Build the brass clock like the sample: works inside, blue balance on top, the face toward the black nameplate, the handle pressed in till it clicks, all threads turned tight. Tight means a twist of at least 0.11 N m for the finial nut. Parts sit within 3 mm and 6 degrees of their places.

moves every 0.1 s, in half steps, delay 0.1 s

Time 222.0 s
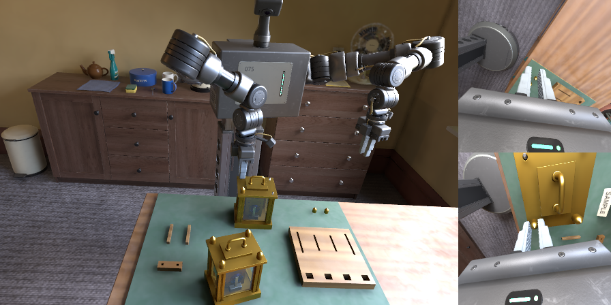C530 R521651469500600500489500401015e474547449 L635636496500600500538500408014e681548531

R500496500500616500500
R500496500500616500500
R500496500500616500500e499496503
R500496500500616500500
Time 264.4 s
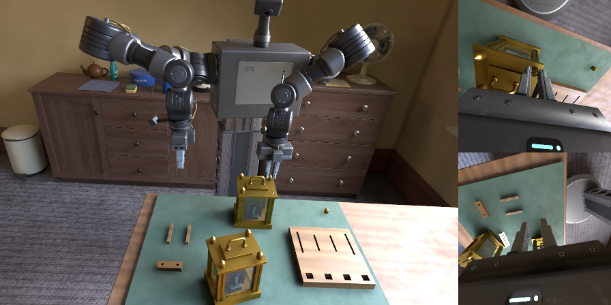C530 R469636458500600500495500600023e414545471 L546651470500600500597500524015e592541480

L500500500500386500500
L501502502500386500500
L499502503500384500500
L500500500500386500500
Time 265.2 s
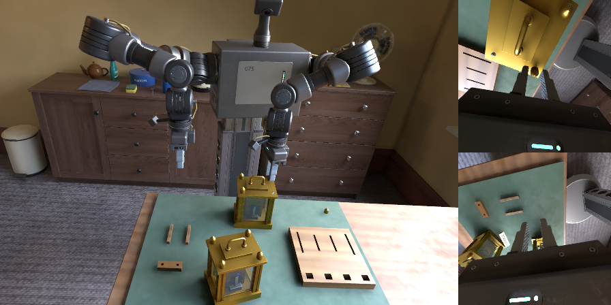C530 R469636458500600500495500600023e414545471 L546651470500600500460500591025e599550476

L500500500500386500500
L500500500500386500500e507516495
L501500502500384500500
L501500502499386498500
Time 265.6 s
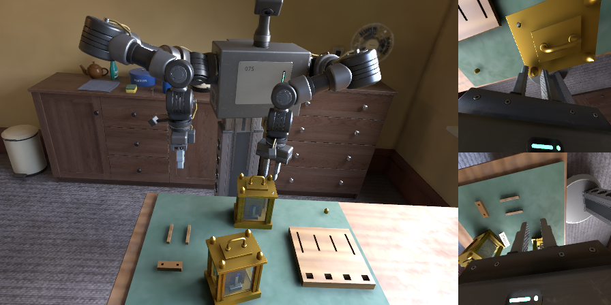C530 R469636458500600500495500600023e414545471 L546651469500600500408500538025e600554475

L500500500500386500500
L500500500500386500500e506508498
L501500502500386500500e494492502
L501498502500386500500
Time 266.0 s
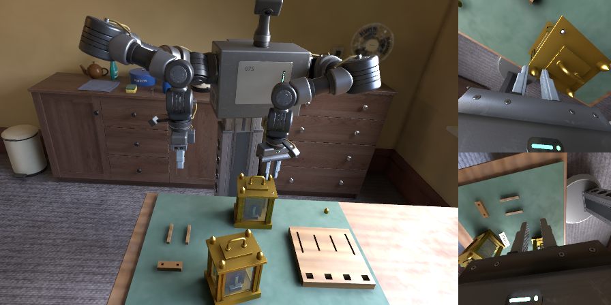C530 R469636458500600500495500600023e414545471 L546651470500600500416500445025e601557475

L500498500500384500500e506510498
L500500500500386500500e496496501
L500500500500386500500
L500500500500386500500e502500499
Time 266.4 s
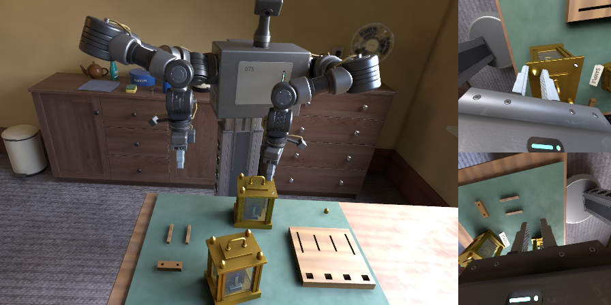C530 R469636458500600500495500600023e414545471 L546651470500600499478499402025e601557475

L500500500500386500500e496492501
L501500502500384500500
L501500502500386500500e503514497
L502500499500394500476
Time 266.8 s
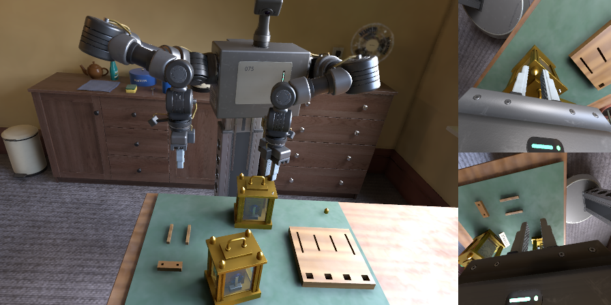C530 R469636458500600500495500600023e414545471 L546651470500600500561500421025e601558474

L502500499500434500500
L500500500500478500500
hold
hold
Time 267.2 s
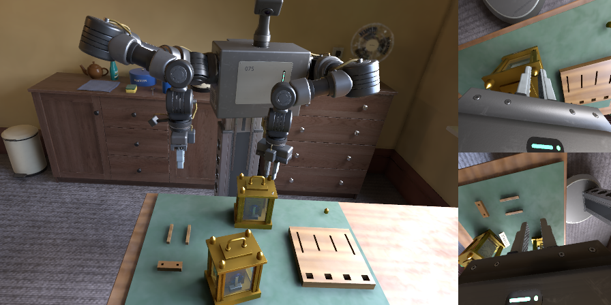C530 R469636458500600500495500600023e414545471 L546651470500600500587499451015e602560474

hold
L500498500501508502500
L500498500500548500500
L500496500500590500500e491476505
L498496501500610500500
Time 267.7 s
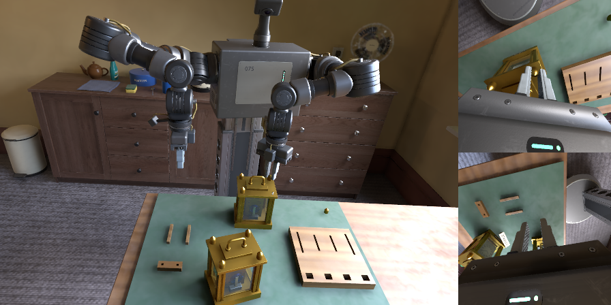C530 R469636458500600500495500600023e414545471 L546651470500600500572500431015e602558474

L498496501500614500500
L498496501500616500500
L498496501500614500500e492472507
L498496501500614500500
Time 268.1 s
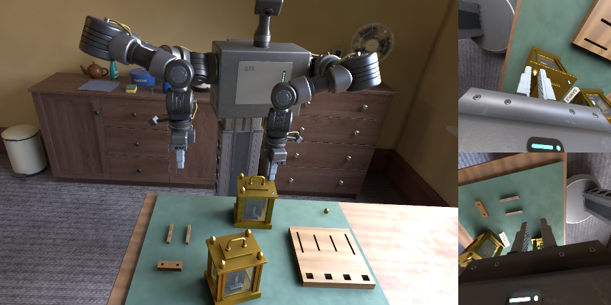C530 R470636458500600500495500600023e414545471 L546651470500600500493500400015e600554475

L498496501500614500500
L498496501500614500500
L498496501500616500500e488472509
L498494501500614500500
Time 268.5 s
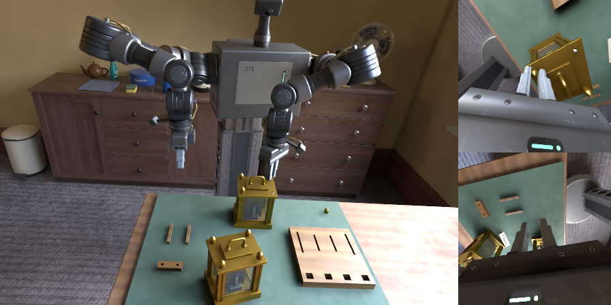C530 R470636458500600500495500600023e414545471 L546651470500600500426500432015e599551476

L498494501500614500500
L498494501500614500500e486474509
L499494503500616500500
L501494502500614500500
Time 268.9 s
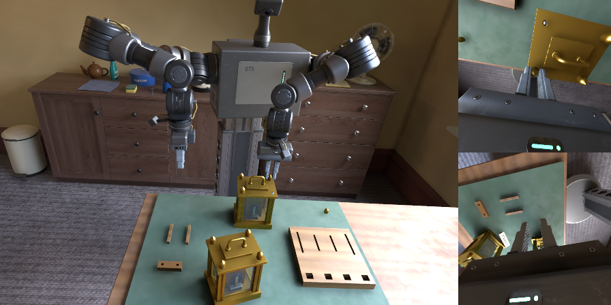C530 R470636458500600500495500600023e414545471 L546651469500600500401500513015e596546478

L501494502500616500500e485474512
L500494500500614500500
L500494500500614500500e497494503
L500494500500616500500
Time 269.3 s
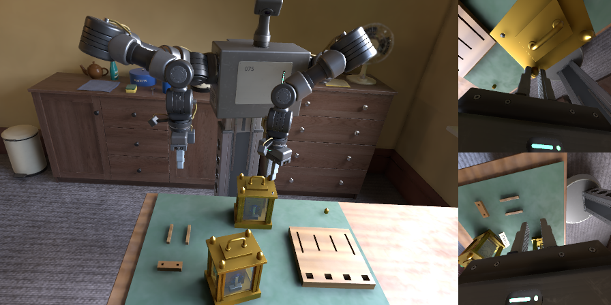C530 R469636458500600500495500600023e414545471 L546651470500600500446500584015e592541480

L500496500500618500500e504500499
L501496502498616501500
L502496499500614500500e499494503
L502496499500616500500e503500501
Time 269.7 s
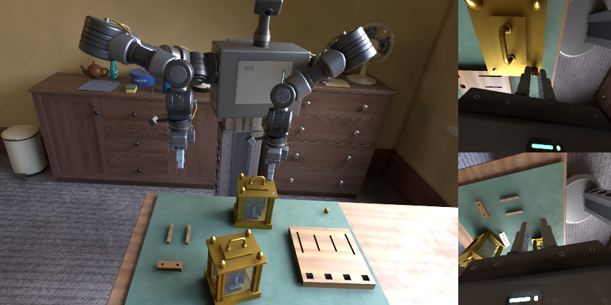C530 R469636458500600500495500600023e414545471 L545651470500600500529500596015e593541480

L500498500500616500500
L500498500500616500500
L500498500500608500500
L500498500500568500500
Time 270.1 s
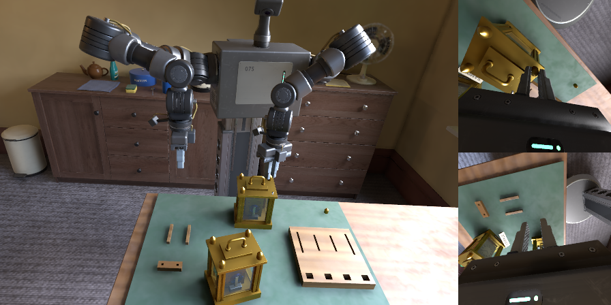C530 R470636458500600500495500600023e414545471 L546651470500600500592500540015e591540481

hold
L500498500500504500500
hold
L500498500500502500510
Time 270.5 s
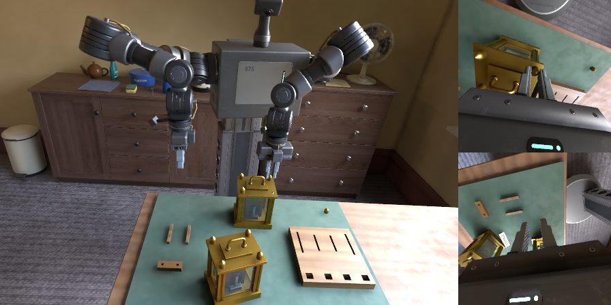C530 R469636458500600500495500600023e414545471 L546651470500600500599500511015e590538482

L500498500500502500508
hold
hold
hold
hold
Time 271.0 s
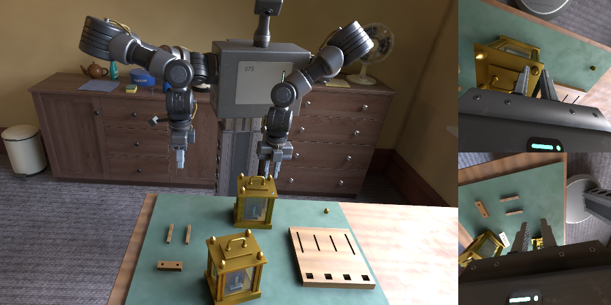C530 R469636458500600500495500600023e414545471 L546651469500600500599500510023e590538482

L501478502500496500500
L507458502500488500511
L527458503500466500500
L548468503500440500500
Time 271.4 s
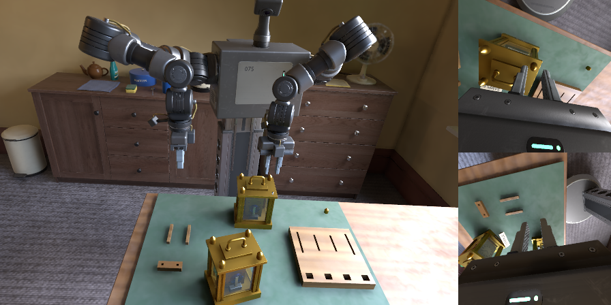C530 R469636458500600500495500600023e414545471 L547645470500600500598500518034e592535483

L563490504500420500500
L572512503500412500500
L574526502500408500500e566520494
L574532504500408500500e565522497
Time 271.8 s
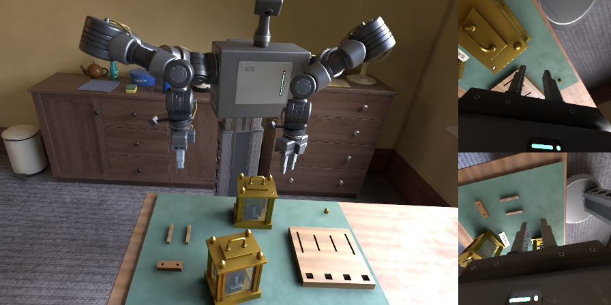C530 R469636458500600500495500600023e414545471 L561644470500600500571500571034e606534484

L572536505500406500500
L572538505500406500500
L574540504500406500500
L577542505500406500500
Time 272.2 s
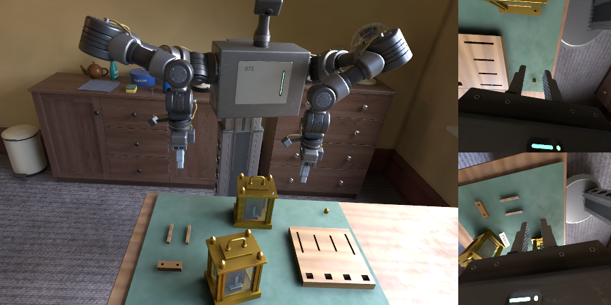C530 R469636458500600500495500600023e414545471 L579653471500600500498500600034e625543483

L574546504500408500500e573556507
L570548506500408500500e574562511
L570554504500408500500e578576516
L570560504499412498500e575582519
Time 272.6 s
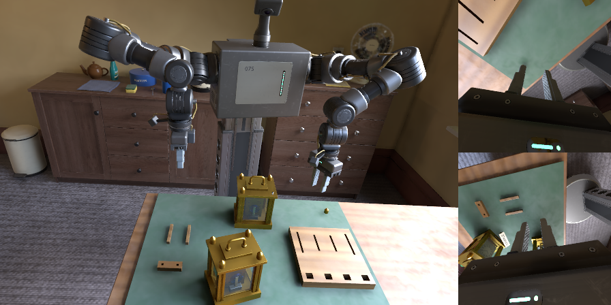C530 R469636458500600500495500600023e414545471 L593663472500600500440500580034e638553484

L559566504499424498500e551572515
L544568503500440500500e537570514
L524556502500462500500e528568511
L511540500500480500500e515548505
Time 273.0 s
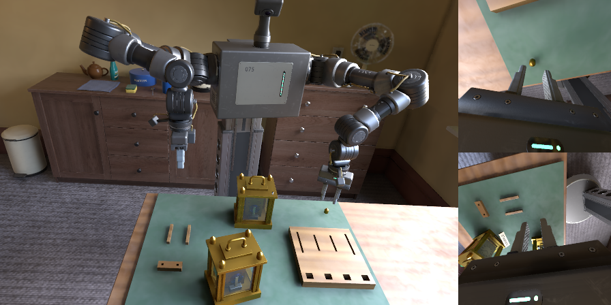C530 R469636458500600500495500600023e414545471 L605678473500600500407500537034e652573489

L504522500e505526502
Le500506500
hold
hold
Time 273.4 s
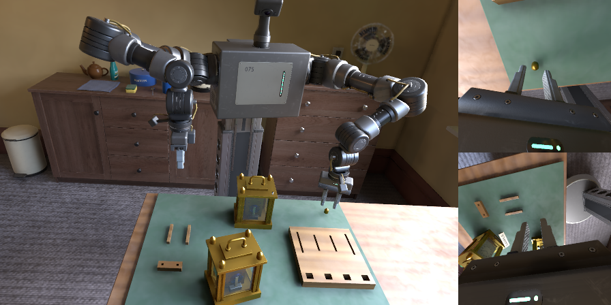C530 R469636458500600500495500600023e414545471 L606681473500600500406500534034e653576489

L498514501
L498528501
L500532500
L500526500500500500466
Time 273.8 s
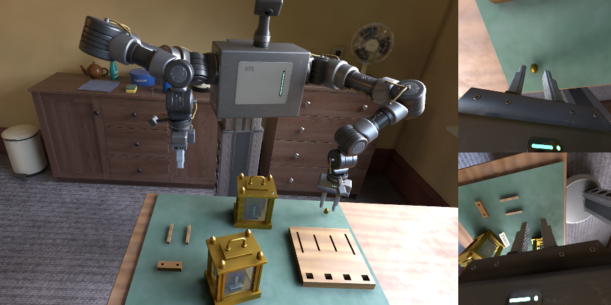C530 R469636458500600500495500600023e414545471 L605685473500600500406500534034e652579488

L500516500
hold
hold
hold
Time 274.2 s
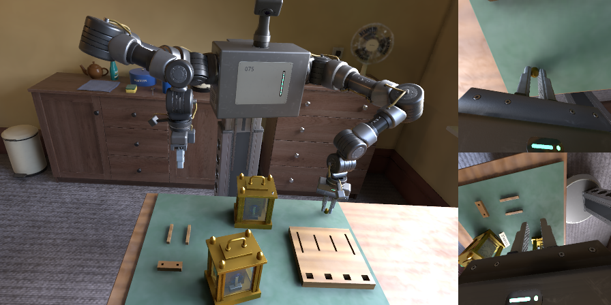C530 R469636458500600500495500600023e414545471 L605688473500600500406500534015e652582488

hold
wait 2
L496476500499490498500
L488454496500476500500
L472440489500452500500
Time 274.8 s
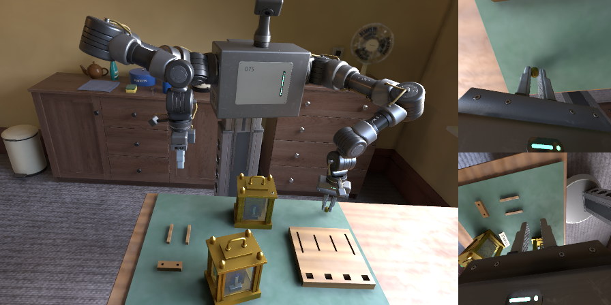C530 R470636458500600500495500600023e414545471 L605684472500600500404500529015e651580488

L455432483500430500500
L443434479500414500500e459460477
L435442475500404500500e447470473
L433450474500398500500e443478472
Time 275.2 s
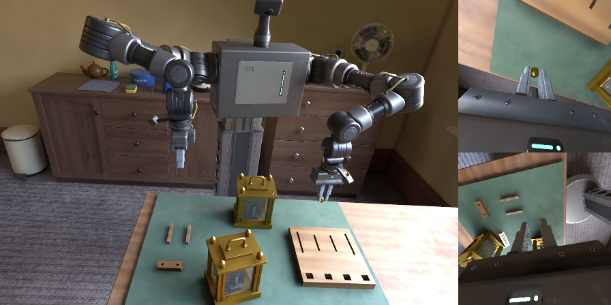C530 R469636458500600500495500600023e414545471 L594671468500600499403500474015e646572485

L434456473500398500500e446482475
L434460473500398500500e442478477
L433462474501396502500e432468478
L433464474500398500500e437474481
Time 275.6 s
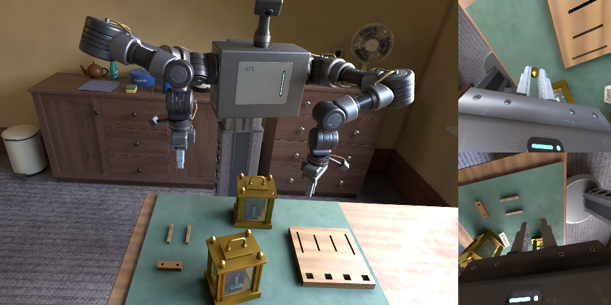C530 R469636458500600500495500600023e414545471 L580661462500600500450500413015e634567479

L433464476500400500500e432470485
L433464474500398500500e436472488
L434464473500398500500e433470491
L435464475498398501500e434470495
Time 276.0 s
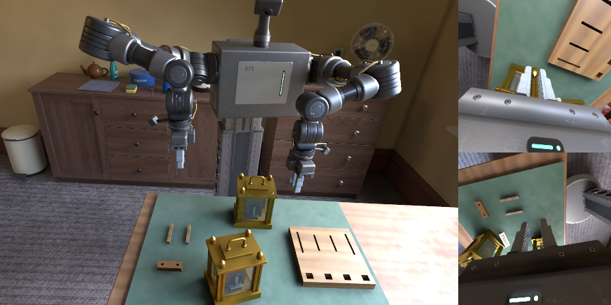C530 R469636458500600500495500600023e414545471 L565653457501600500525500403015e619561476

L435464475498400501500e435476497
L438472476501406502500e437482498
L442480477501414502500e444494498
L460498483498438501500
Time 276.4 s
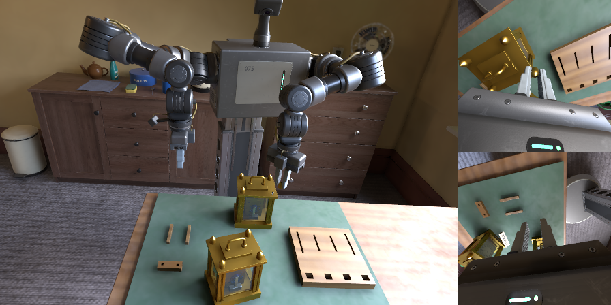C530 R469636458500600500495500600023e414545471 L549646451500600501587500452015e601555475

L478514491498464501500
L492512496500484500500
L500504500500494500500
hold
